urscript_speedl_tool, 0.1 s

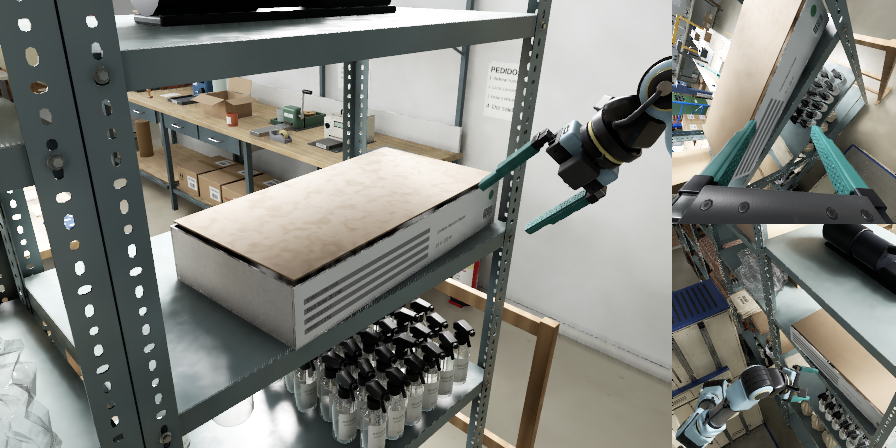R 245 283 686, -51 72 47, 74 64 -18, 80. Camera 431, 0 42 91, 100 0 0

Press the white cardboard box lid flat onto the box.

halt
